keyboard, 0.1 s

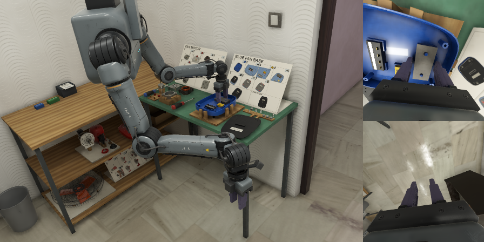R 113 810 773, 0 100 0, 58 0 -82, 32. L 162 863 1695, 0 100 0, 73 0 69, 56. Base. Camera 933, -6 51 86, 99 11 0

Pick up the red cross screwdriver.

L> a8 r11 w3 q3 x10
